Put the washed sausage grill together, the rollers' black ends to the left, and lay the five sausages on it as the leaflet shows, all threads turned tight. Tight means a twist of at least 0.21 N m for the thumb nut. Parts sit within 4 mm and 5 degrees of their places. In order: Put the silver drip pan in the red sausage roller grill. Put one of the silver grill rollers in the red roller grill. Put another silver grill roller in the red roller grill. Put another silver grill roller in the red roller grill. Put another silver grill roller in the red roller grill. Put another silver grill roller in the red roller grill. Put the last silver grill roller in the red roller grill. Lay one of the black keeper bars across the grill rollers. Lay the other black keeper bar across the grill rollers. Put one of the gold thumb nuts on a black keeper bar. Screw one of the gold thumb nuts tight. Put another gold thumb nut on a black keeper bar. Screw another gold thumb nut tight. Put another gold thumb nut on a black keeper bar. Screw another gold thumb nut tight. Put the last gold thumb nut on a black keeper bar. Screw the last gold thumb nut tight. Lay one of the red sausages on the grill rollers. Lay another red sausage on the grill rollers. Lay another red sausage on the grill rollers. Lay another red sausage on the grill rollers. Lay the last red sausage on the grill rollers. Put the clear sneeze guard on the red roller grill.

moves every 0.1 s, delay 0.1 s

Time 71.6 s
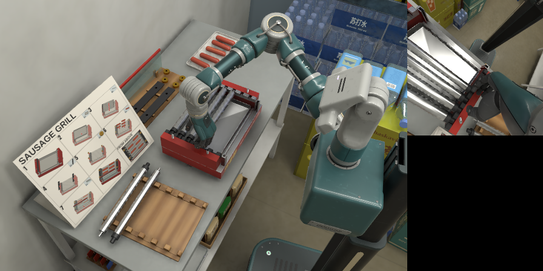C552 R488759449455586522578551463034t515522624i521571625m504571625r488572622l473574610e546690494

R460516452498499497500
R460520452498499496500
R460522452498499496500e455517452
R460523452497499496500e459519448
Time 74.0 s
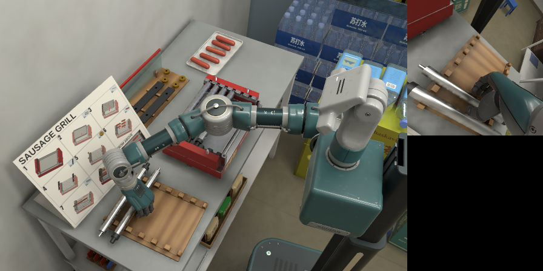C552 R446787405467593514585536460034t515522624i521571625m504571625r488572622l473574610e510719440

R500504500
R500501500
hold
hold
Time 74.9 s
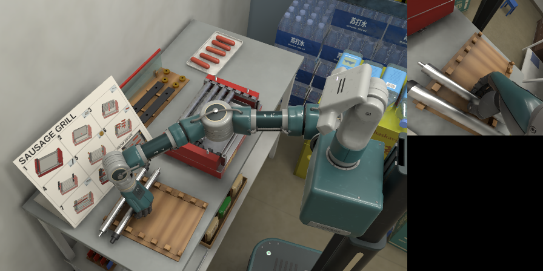C552 R445790405468594515585535461022t515528625i521566625m504566625r487565622l472567610e510721438

Rt502519494i500491497m500495498r500497499
Rt501517495
Ri500491498m500495499r501496499l500499500
hold
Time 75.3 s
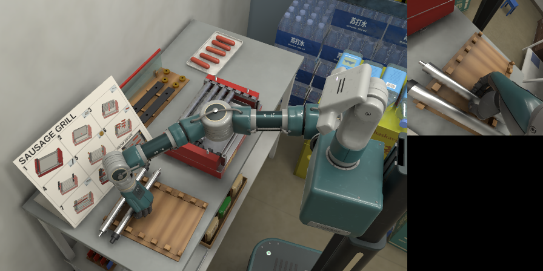C552 R445790405468593515585536461020t515531623i521566625m504566624r487566622l473565609e510721438

hold
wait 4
R502499500
hold
hold
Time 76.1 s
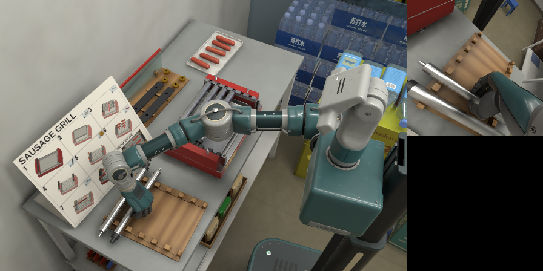C552 R445789405468593515585536461020t515531624i521566625m504566625r488566622l472564609e510721438

R501499500
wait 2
R502495500
R502488500
R505476502
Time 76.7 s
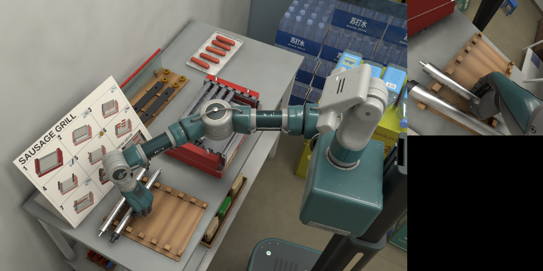C552 R445789405468593515585536461020t515531624i521566625m504566625r488566622l472564609e510721438

R509466505500501501500
R518457513500501502500
R525454521501501502500
R531455529501500503500
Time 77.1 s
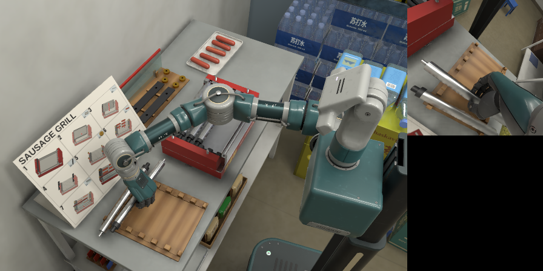C552 R450775409466593516584538460020t516531624i521566625m504566625r488565622l472564609e511714448

R534459532502501503500
R538469536502501504500
R541481538502501504500
R543491541502501503500
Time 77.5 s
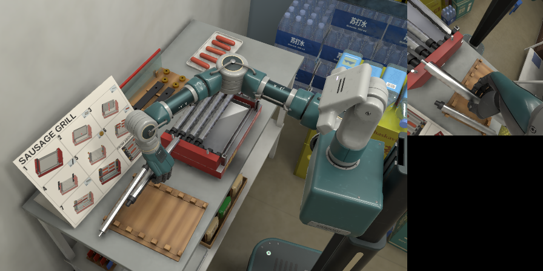C552 R463760423461590518581543461020t516531624i521566625m504566625r488565622l472564609e520704470

R544496542502501503500
R545499542502501503500
R545500542502501504500
R545499542502501504500i499490497m501495498r500496499
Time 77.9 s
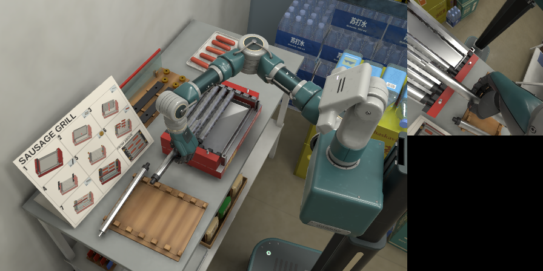C552 R480759441456587521578549461020t516531624i521566625m504566625r488565622l472564609e537702490

R545499542502501504500
R545499542503501504500
R544500542503501504500
R544500542502501503500
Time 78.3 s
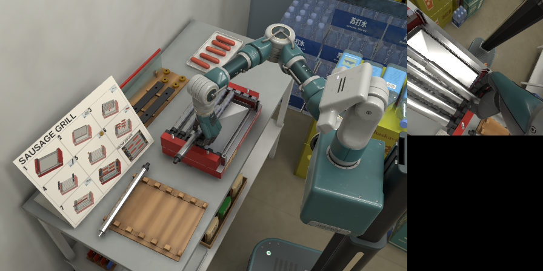C552 R500759461450583524574556462020t516531624i521566625m504566625r488565622l472564609e565704507

R544501541502501503500
R540506537502501503500
R534512532502501503500t499516495m500496498
R523515521502501502500
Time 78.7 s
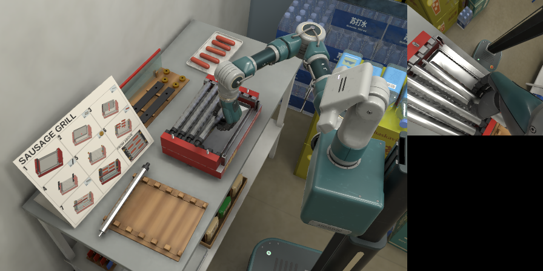C552 R516761477446580527570560462020t516531624i520566625m504565625r488565622l472564609e590708512

R513514510
R505508502
hold
R501499499
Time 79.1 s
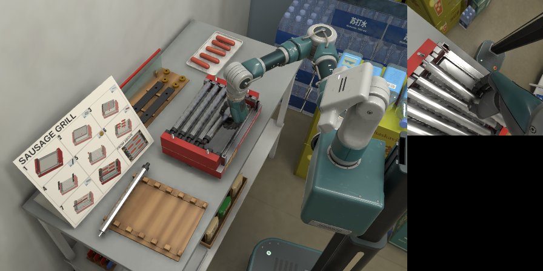C552 R519765480445579528570561463020t516531624i520566625m504566625r488565622l472564609e595709512

R501499499
hold
Rt498516495
R500500499501499500500
R500502499502498500500
R500503498503497499500
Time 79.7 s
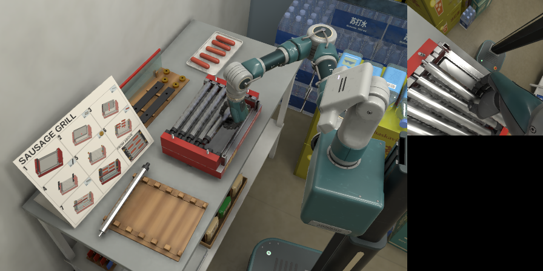C552 R519765480445579528570561464020t516531624i520566625m504566625r488565622l472564609e595709512

R500505498503497499500
R500506498503497499500
R501508499
R501509499
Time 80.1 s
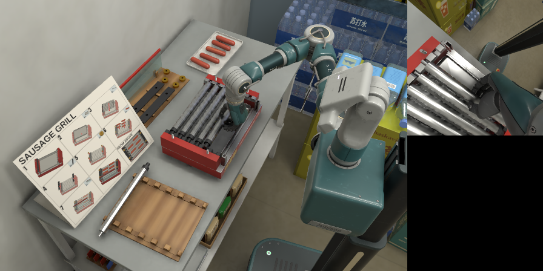C552 R518768480445579529572562469020t516531624i520566625m504566625r488565622l472564609e593709512

R501508499
R501505498
R500503499t499508498i500495499m500498500r500498499
Rt500499500i500499500m500499500r500499500
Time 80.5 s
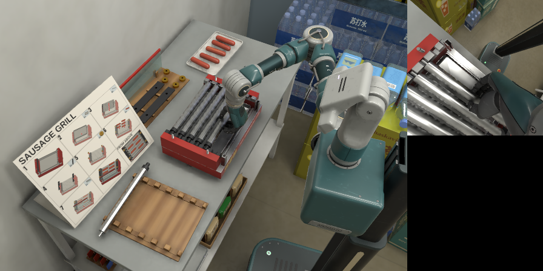C552 R518771480445579529572562469020t516531624i520566625m504566625r488565622l472564609e593710512

Ri500501500m500501500r500501500l500501500
Rt500499500i500502500m500502500r500502500l500502500
Rt500498500i500502500m500503500r500503500l500503500
Rt500497500i500503500m500503500r500503500l500504500
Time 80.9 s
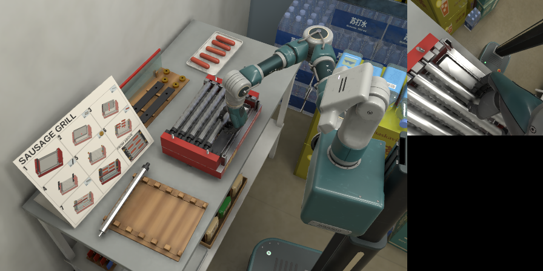C552 R518771480445579529572562469023t516530624i520568625m504567625r487566622l472565609e593710512

Rt500495500i500503500r500503500
Ri500501500
Rt499495501l500501500
hold
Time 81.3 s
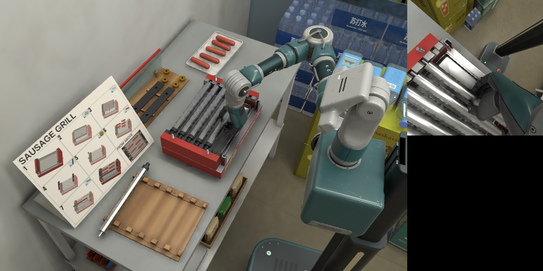C552 R518771480445579529572562469028t516527623i521570625m504570625r487569622l472569609e593710512

Rt499495501
hold
R500500499
hold
Rt500497500
hold
R502497497
R505491495i500501500r500501500l500501500
R506481493500498499500m500501500r500503500l500504500
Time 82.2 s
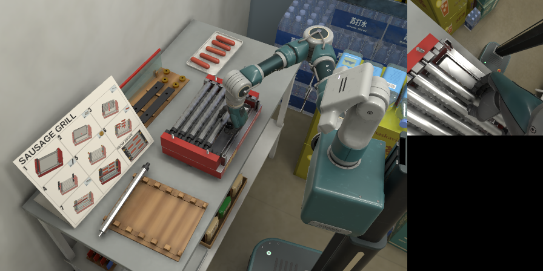C552 R519770479445579529572562469032t515523624i520570625m504570625r487570622l472569609e594710512

R504472490499494499500l500504500e502491499
R491470484498483497500m500501500r500501500l500504500e485489499
R476474478498472494500e466487498
R462485472499461491500e446488494
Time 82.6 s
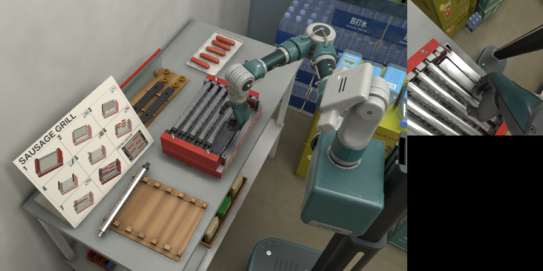C552 R519761476444580522576560476033t515523624i521571625m504571625r487572622l472573609e592707512

R454493469500455491500e438490489
R451498466501451491500e434492483
R450500465502451491500e434492477
R450501465505451491500
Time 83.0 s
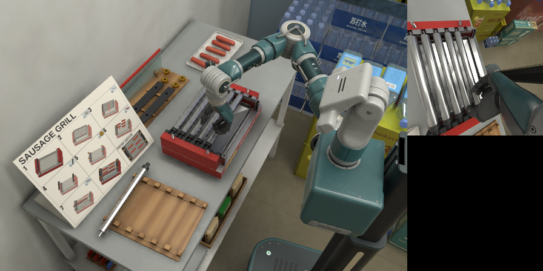C552 R502758463451587489583550524033t515523624i521571625m504571625r487572622l472574609e568703508

R450503465507451492500
R450505463508450493500
R450509462508451494500
R450513462510451496500
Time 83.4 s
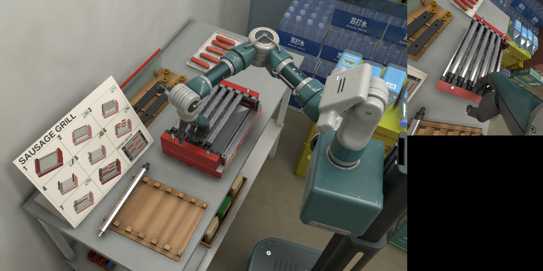C552 R483759448478593471553536577033t515523624i521571625m504571625r487572622l472574609e542701494

R450517463510451499500
R451518462511450501500
R451519462511451502500
R451520461511451504500e475503461
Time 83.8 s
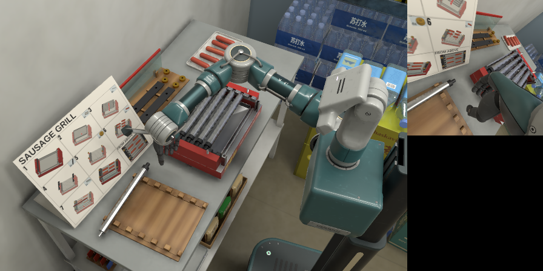C552 R463766433501597477492523597033t515523624i521571625m504571625r487572622l472574609e525701476

R452521462510451506500
R454519463509452507500
R457518466507455508500
R467514473505465507500
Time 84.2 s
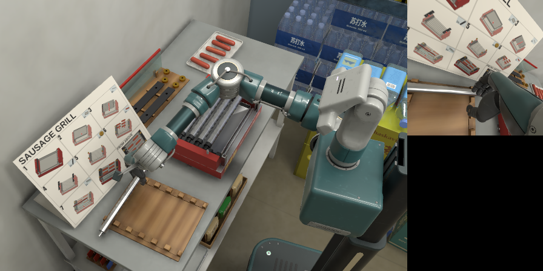C552 R442775416506600495426507567033t515523624i521571625m504571625r487572622l472574609e515705460

R479509482503477506500
R490504491501488504500
hold
hold
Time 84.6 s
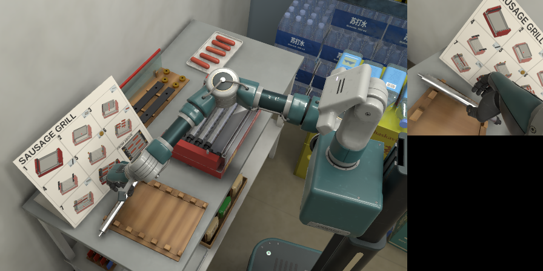C552 R434778410501600500410501543033t515523624i521571625m504571625r487572622l472574609e514707457

hold
hold
R501504499
R501509499
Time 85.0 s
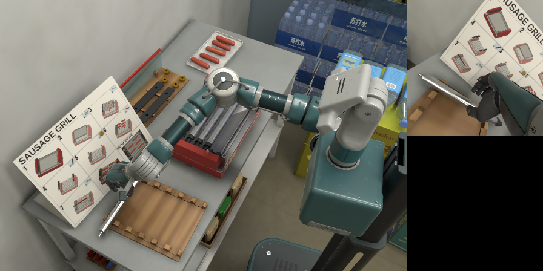C552 R434779410500600499409500542033t515523624i521571625m504571625r487572622l472574609e514707458

R502516500
R503519500
R503519500
R502516499
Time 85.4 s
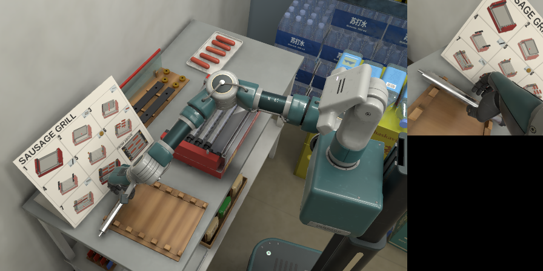C552 R435784410500600499409500542033t515523624i521571625m504571625r487572622l472574609e514710457

R501511499
R500506499
hold
R501500499
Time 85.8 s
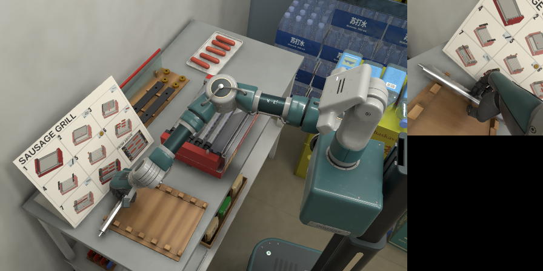C552 R435789410500600499409500542033t515523624i521571625m504571625r487572622l472574609e514713457

hold
Rt500505500i500494500m500495500r500494500l500494500
Rt500510500i500489500m500489500r500489500l500489500
Rt500503500i500498500m500499500r500494500l500494500
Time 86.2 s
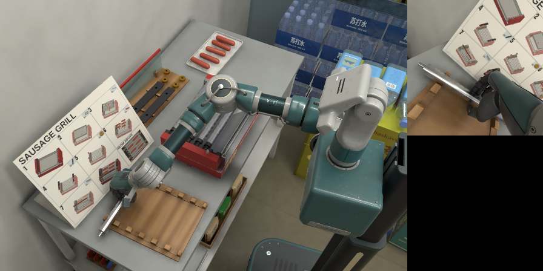C552 R435789410500600499409500542032t515523624i520570625m504570625r487571622l472573609e514713457

Rt500508498i500497498m500499499r500496500l500496500
Rt501515495i500495497m500499498r500497499
Rt501518494i500492497m500496498r500496499
Rt501516495i500492498r501495498
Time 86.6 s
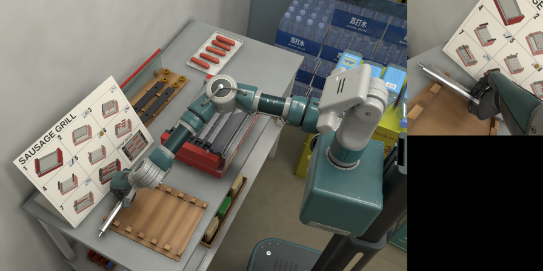C552 R435789410500600499409500542022t515529624i521565625m504566625r487565622l472565609e514713457

Ri500491498m500496499l500499500
hold
R500499499
Rt501516495r500496499
hold
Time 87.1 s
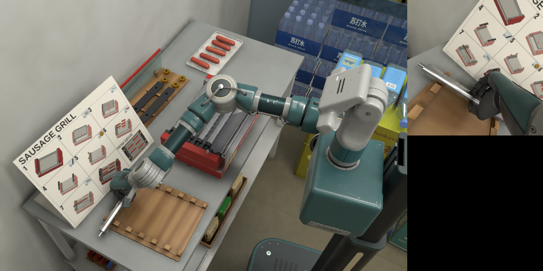C552 R435789410500600499409500542020t515529623i521564625m504565624r488564622l472564609e514713457

R501494499
R502488499500501500500
R507478499500505500500
R516472499499510498500
R530471498498520497500
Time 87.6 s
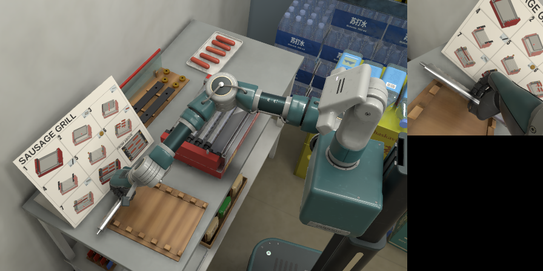C552 R436786410500600499410501545020t516530623i521565625m504565624r487564622l472564609e514710458

R544476498496528495500
R552481498495534494500
R555484500494537494500
R555485502494538494500
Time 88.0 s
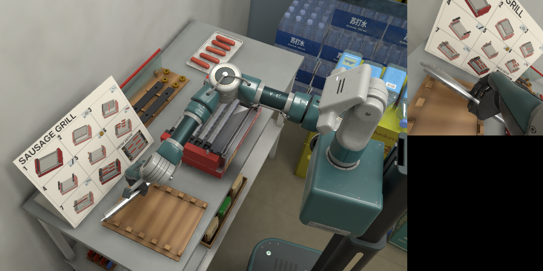C552 R451776410504600493431508572020t516530623i521565625m504565624r487564622l472564609e516704461

R555486504493538495500
R553485507493537496500e510493518
R552485509492537497500e514478520
R550484512492538498500e518474523
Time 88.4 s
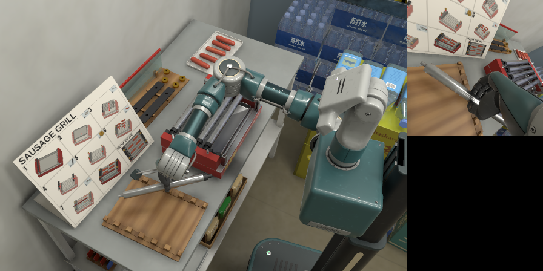C552 R472770412503598481476519595020t516530623i521565625m504565624r487564622l472564609e519702467

R548485515492538499500e522483529
R546486519492538500500e526494534
R543486522492538501500
R541486525493538502500
